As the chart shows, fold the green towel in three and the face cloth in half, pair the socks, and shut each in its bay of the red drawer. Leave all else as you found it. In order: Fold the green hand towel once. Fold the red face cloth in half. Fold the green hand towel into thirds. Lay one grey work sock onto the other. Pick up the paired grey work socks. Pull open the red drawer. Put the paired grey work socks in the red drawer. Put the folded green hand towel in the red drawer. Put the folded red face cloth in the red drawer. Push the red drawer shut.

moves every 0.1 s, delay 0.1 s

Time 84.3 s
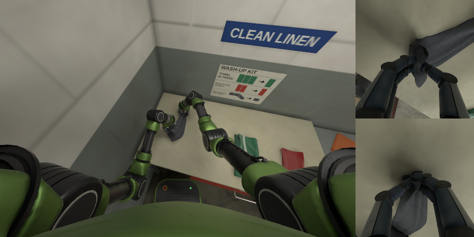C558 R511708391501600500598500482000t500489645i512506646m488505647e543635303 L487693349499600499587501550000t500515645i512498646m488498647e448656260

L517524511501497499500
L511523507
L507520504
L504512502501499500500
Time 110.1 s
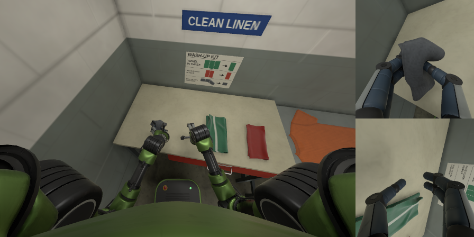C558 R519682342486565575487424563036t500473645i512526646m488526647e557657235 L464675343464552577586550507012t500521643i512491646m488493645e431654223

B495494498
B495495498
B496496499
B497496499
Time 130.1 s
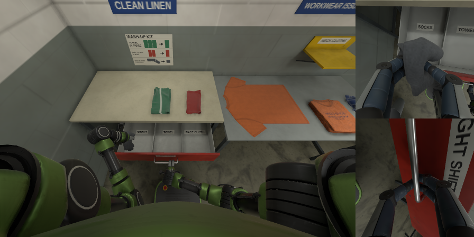C558 R487745296501564577500423564000t500498643i512505645m488506645e560657241 L412684327480592533598520504011t500521644i512492645m488494645e447657238

R501499437
R501499445
R501498457
R501498470
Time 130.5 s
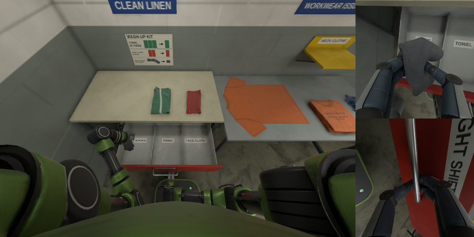C558 R486745276501564577500423564000t500498643i512504645m488505645e563657243 L412684327480592533598520504011t500521644i512492645m488494645e447657238

hold
R501498492
hold
hold
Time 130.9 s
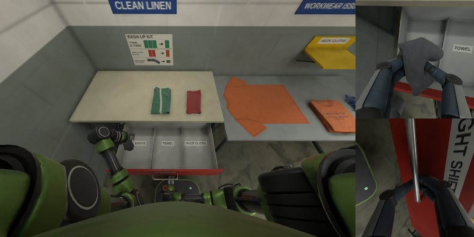C558 R487745273501564577500423564000t500498643i512504645m488504645e563657244 L412684328480592533598520503011t500521644i512492645m488494645e447657238

hold
R501499499
hold
hold
Ri500486493m500487493
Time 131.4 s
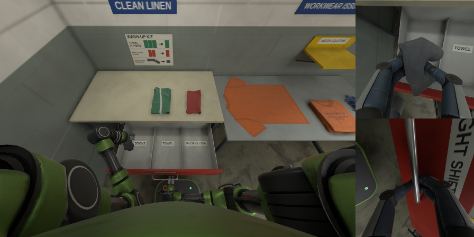C558 R487745273501564577500423564000t500498643i512504645m488504645e563657244 L412684328480592533598520504011t500521644i512492645m488494645e447657238

R501500499
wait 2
Rt500517489
Rt500510494i500491496m500491496 L501501499500499499500
Rt500499500i500499500m500499500 L501512499497500498500
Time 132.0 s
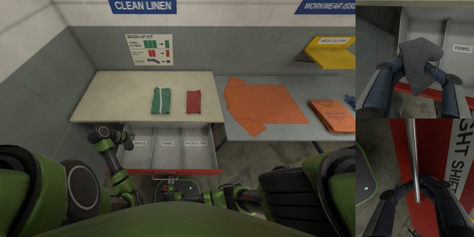C558 R487745273501564577500423564000t500499643i512504645m488504645e563657244 L412685328481592533598519504011t500521644i512492645m488494645e447657238

Rt500489502i500508502m500508502 L500527499493500496500
R500499499t500482502i500515501m500515501 L500542500488500493500
Rt500478502i500517501m500517501 L500552501486500492500
Rt500479500i500520500m500520500 L500558501484501491500
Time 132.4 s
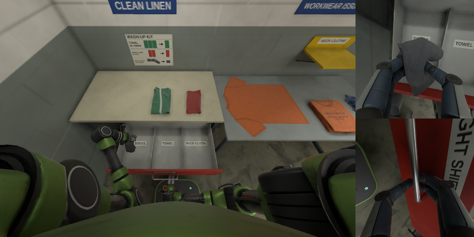C558 R486745273501564577500423564018t500482645i512516647m488517647e563657244 L412698328487597521599513502011t500521644i512492645m488494645e444658243

Rt500486500 L500560501485501491500
Rt500493500 L500560500487500492500
R501498499t500498500i500503500m500503500 L500560500490500493500
R502493494497500500500 L500560499493500495500m500514493
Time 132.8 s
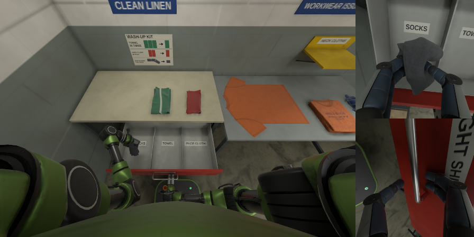C558 R487745273501564577500423564044t500469645i512530646m488530646e563657244 L412718328496600505600504500011t500521644i512492645m488494645e441658249

R504486489493500501500 L500560499
R508478487489501502500 L500559499499500498500
R512471488487504504500 L501556499
R518463493486507506500 L501549499
